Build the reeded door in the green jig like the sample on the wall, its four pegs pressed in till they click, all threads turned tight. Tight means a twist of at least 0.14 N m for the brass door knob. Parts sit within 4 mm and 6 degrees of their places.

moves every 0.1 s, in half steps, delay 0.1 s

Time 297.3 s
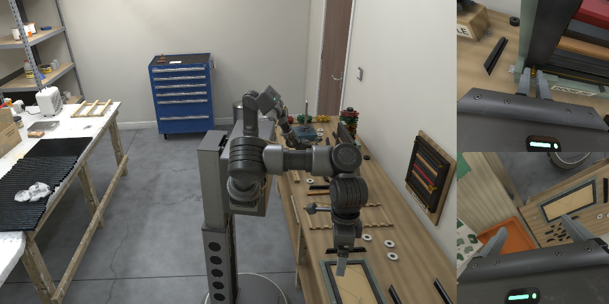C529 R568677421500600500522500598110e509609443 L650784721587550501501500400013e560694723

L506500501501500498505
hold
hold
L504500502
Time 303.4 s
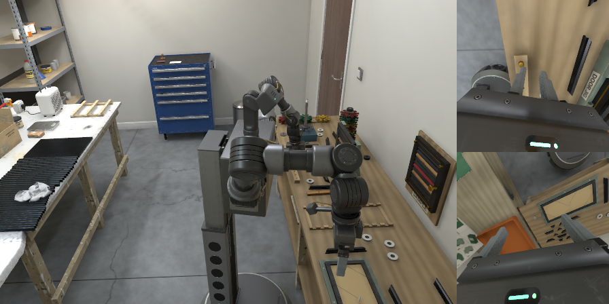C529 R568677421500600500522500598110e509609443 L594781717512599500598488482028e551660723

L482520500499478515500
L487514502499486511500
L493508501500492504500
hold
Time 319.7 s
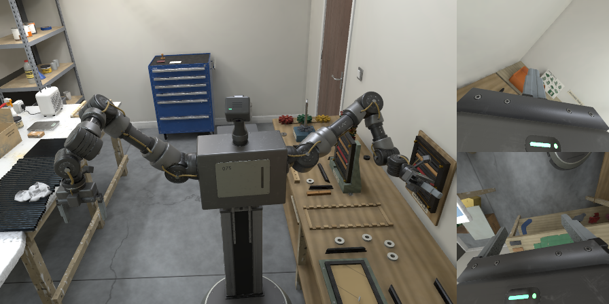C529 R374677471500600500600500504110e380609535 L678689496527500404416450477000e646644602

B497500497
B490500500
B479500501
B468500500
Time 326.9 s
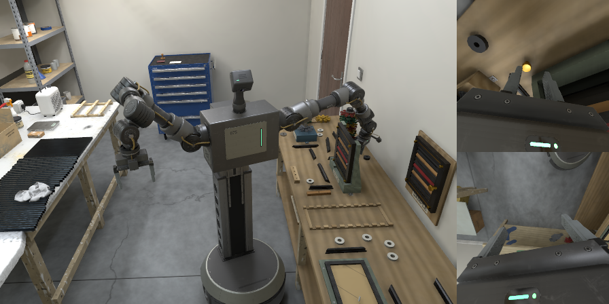C529 R406677518500600500594500533110e394609580 L690777720489599506432497427043e656662689

L483536527513504509500
L483540532515504510500
L485534528513502509500
L488524519509502505500
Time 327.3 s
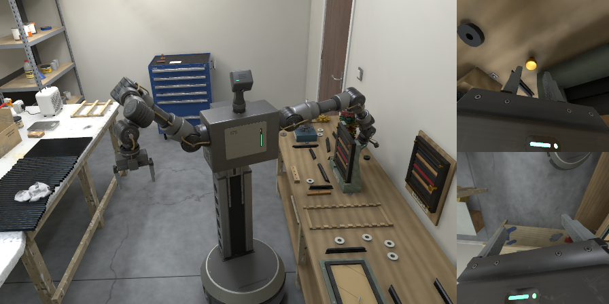C529 R406677518500600500594500533110e394609580 L686785726482597516430499428043e658669688

L493512510505502503500
hold
hold
hold
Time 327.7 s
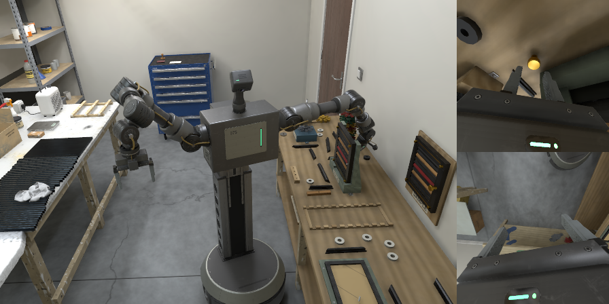C529 R406677518500600500594500533110e394609580 L685787728480596519430500429043e658673688

hold
L499518502
L497536501
L497542501
L502536501
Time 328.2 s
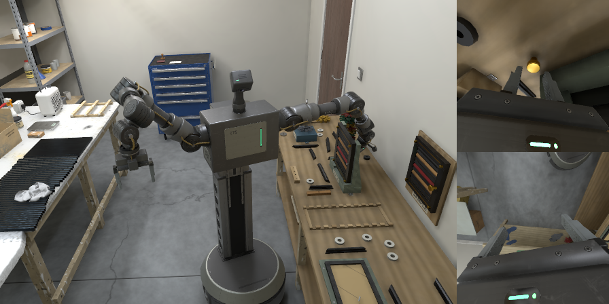C529 R406677518500600500594500533110e394609580 L685791728480596519430500429043e658677689

L500522500
hold
L500498500
L500498500500500500460
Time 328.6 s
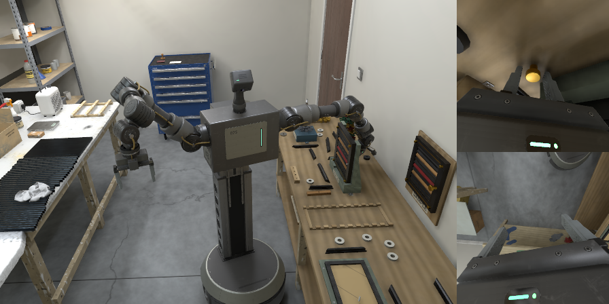C529 R406677518500600500594500533110e394609580 L685796728480596519430500429043e658682690

L500500500500500500460
L500500500500500500460
hold
L500500500500500500472
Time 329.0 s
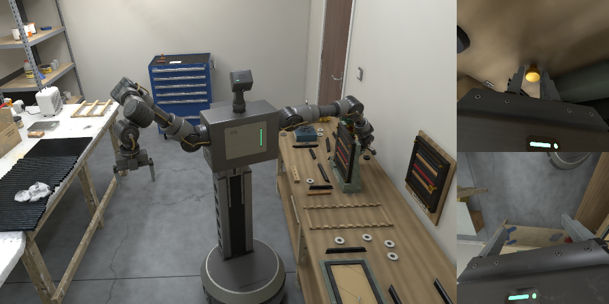C529 R406677518500600500594500533110e394609580 L685796728480596520430500429028e658682689

hold
L500496500
L500478500
L500460500
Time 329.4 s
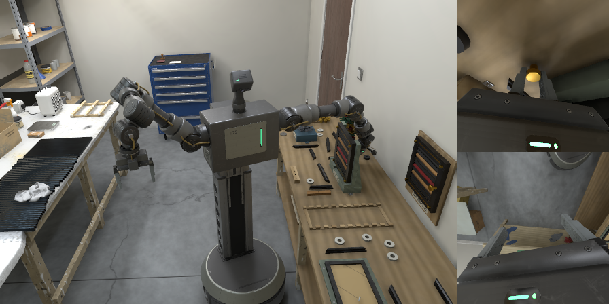C529 R407677518500600500594500533110e394609580 L685794728480596520430500429027e658680689

L500452500
L498458499
L500474500
hold
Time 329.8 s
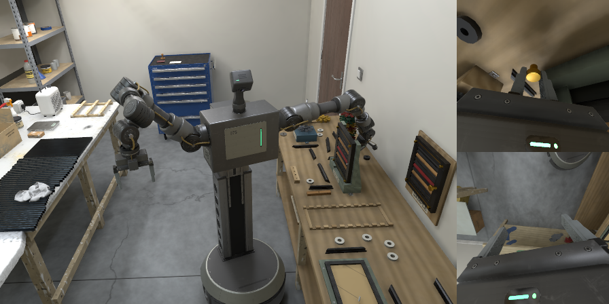C529 R406677518500600500594500533110e394609580 L685786728480596520430500429027e658672688

hold
hold
hold
L500474491
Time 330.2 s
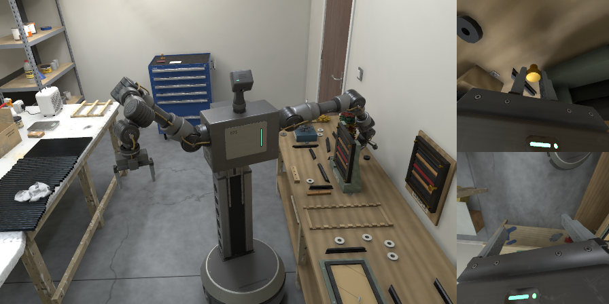C529 R407677518500600500594500533110e394609580 L685786728480596519430500429027e658672688

L500448482
L500426473
L497414467
L499402463
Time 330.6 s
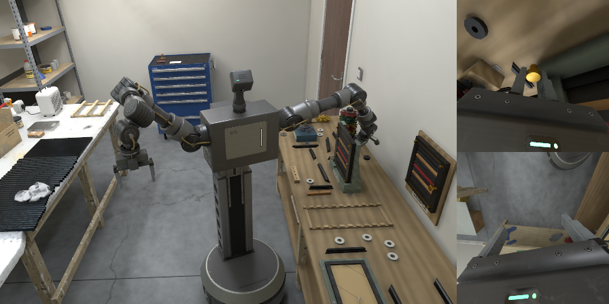C529 R406677518500600500594500533110e394609580 L685772723481596520430500429027e657658684

L499400463
L501402464
L501402464
L501402464
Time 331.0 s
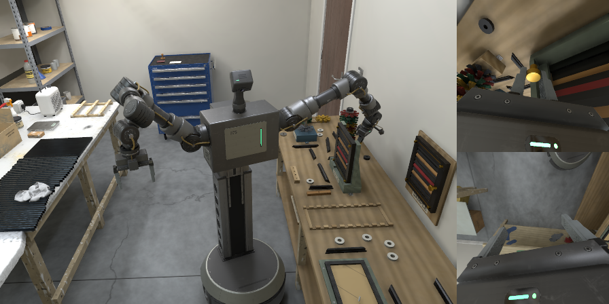C529 R406677518500600500594500533110e394609580 L685752716481596520430500429027e653643679

L501402464
L500404466
L499402468
L500404470
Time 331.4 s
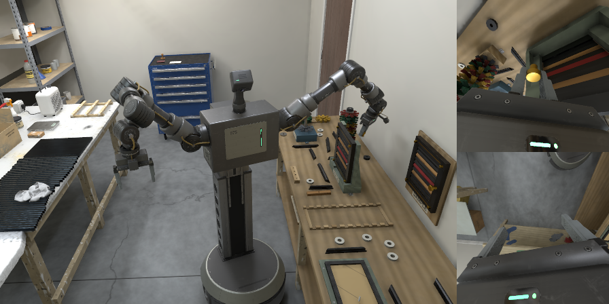C529 R406677518500600500594500533110e394609580 L685728707480596520430500429027e644624670

L500410478
L500428487
L501450494
L502474496
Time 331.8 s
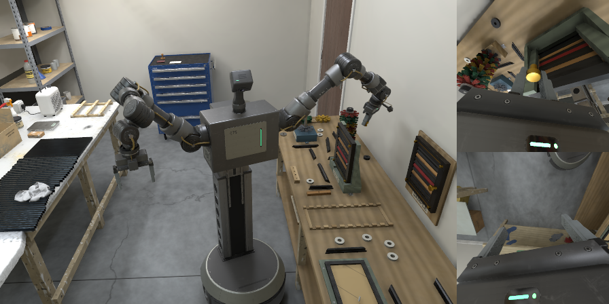C529 R406677518500600500594500533110e394609580 L685712703480596520430500429027e638616665

hold
hold
hold
B500500501
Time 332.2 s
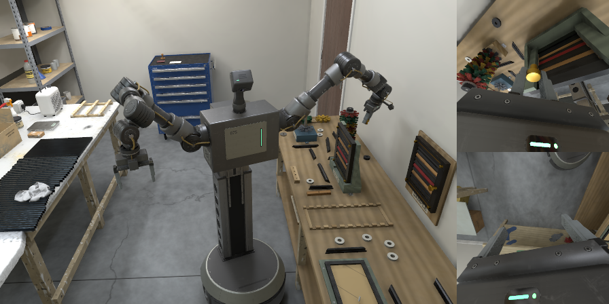C529 R407677518500600500594500533110e394609580 L686711703480596520430500429027e637616665

B500500508
B500500520
L500500504 B500500535
R504498500 B500500548
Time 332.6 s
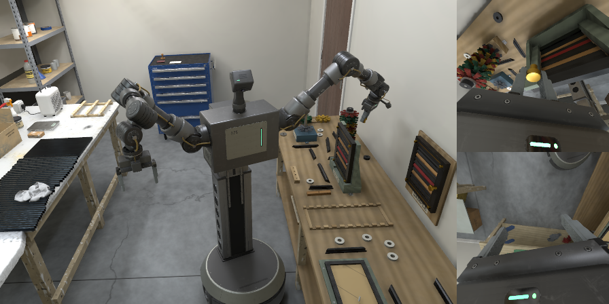C529 R414678513500600500592500538110e398609574 L682711713479596519434500425027e637616673

B500500559
L501502503 B500500566
R500500500 L499500502 B500500571
R500500500 B500500572
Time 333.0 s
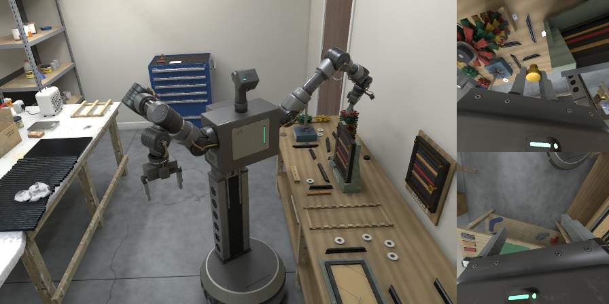C529 R444677498500600500583500556110e416609555 L667711748476596514450500413027e630616699

L497498501 B500500570
R500500500 B500500564
B500500557
L501498498 B500500548
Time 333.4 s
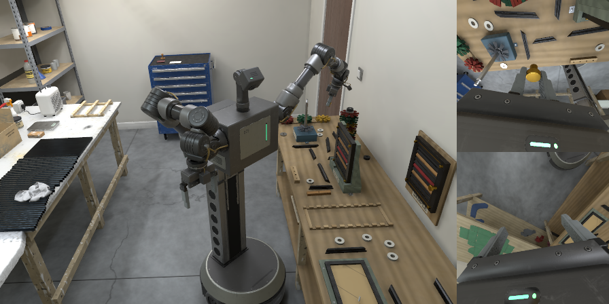C529 R472677491500600500572500570110e432609543 L647711776474596509466500406027e621616719

B500500535
R496500498 B500500520
L500498496
R494502499 L501498494 B495500500
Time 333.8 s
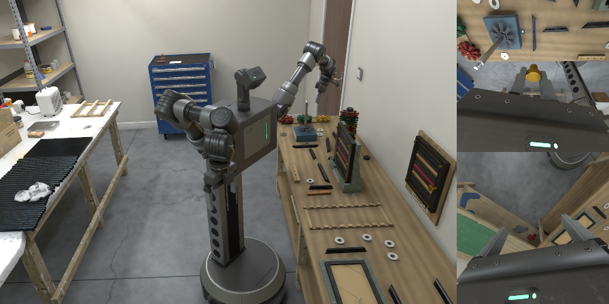C529 R487677489500600500565500576110e445609536 L635711789473596507475500403027e612616732

R496502498 B487500499
B478500500
L494500508 B471500500
B463500501
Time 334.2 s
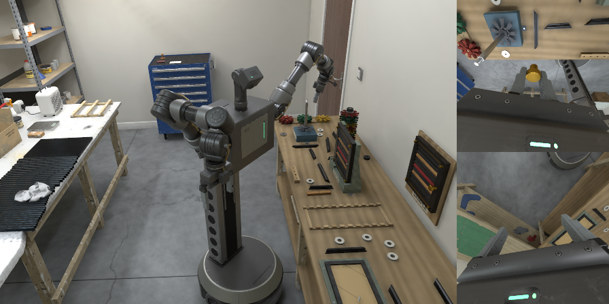C529 R480678494500600500565500576110e438609542 L629711794473596507475500403027e606616737

B456500501
B450500501
B445500500
B441500501
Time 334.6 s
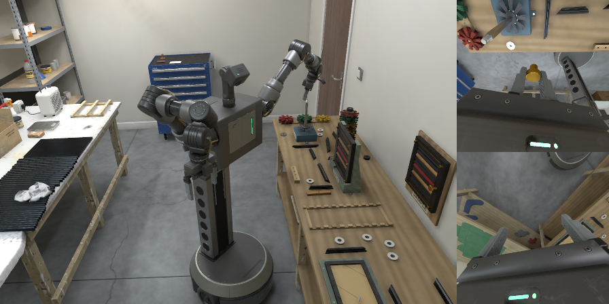C529 R464677508500600500565500576110e422609555 L612711808473596507475500403027e589616752

B436500501
B433500501
B432500501
B430500501
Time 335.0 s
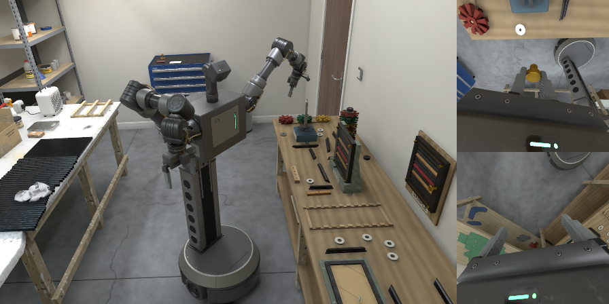C529 R442677527500600500565500576110e400609574 L589711828473596507475500403027e567616771

B431500501
B431500501
B433500501
R500500500 B436500501
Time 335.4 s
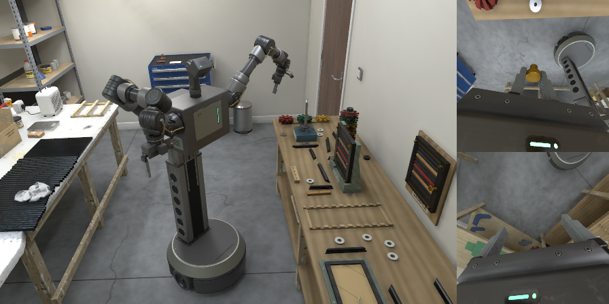C529 R422677544500600500564500576110e382609589 L568711845473596507476500403027e549616786

B440500501
B443500501
B449500501
B456500500
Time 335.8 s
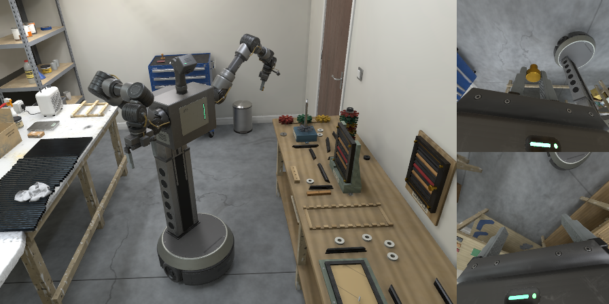C529 R400677563500600500564500577110e358609610 L545711864473596506476500403027e524616807

B462500500
B470500500
B478500500
B486500500
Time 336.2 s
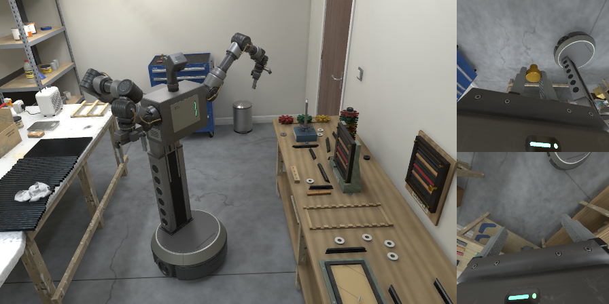C529 R389677572500600500564500577110e347609619 L535711873473596506476500403027e513616816

B493500500
B498500496
B501500485
B501500472
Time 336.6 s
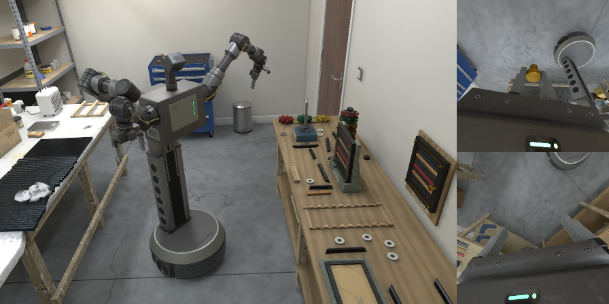C529 R387677573500600500565500576110e345609620 L535711873473596507475500403027e512616817

R496500498 L500498496 B500500460
B500500449
L498496499 B500500440
R496502498 L501498498 B500500435
